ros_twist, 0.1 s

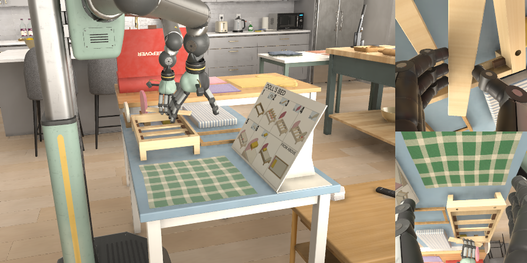R 314 -301 227, 1 26 -97, -100 1 0, 126, tips 0 -75 145, 23 74 147, 0 74 147, -23 74 147. L 328 192 118, -1 15 -99, 44 89 13, 29, tips 0 23 144, 23 -23 146, 0 -23 146, -23 -23 146. Base. Camera 15 -1417 534, 26 92 -31, 96 -28 -3

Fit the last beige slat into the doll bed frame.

right_twist: {linear: {x: 0.000, y: 0.000, z: 0.000}, angular: {x: 0.00, y: 0.00, z: 0.00}}
right_gripper: {position: 0.126}
right_thumb: {thumb_x: 0.000, thumb_y: 0.000, thumb_z: 0.000}
right_index: {index_x: 0.000, index_y: 0.000, index_z: 0.000}
right_middle: {middle_x: 0.000, middle_y: 0.000, middle_z: 0.000}
right_ring: {ring_x: 0.000, ring_y: 0.000, ring_z: 0.000}
left_twist: {linear: {x: -0.096, y: 0.082, z: -0.002}, angular: {x: 0.06, y: 0.01, z: 0.73}}
left_gripper: {position: 0.014}
left_thumb: {thumb_x: 0.000, thumb_y: 0.000, thumb_z: 0.000}
left_index: {index_x: 0.000, index_y: 0.000, index_z: 0.000}
left_middle: {middle_x: 0.000, middle_y: 0.000, middle_z: 0.000}
left_ring: {ring_x: 0.000, ring_y: 0.000, ring_z: 0.000}
cmd_vel: {linear: {x: 0.000, y: 0.000}, angular: {z: 0.00}}
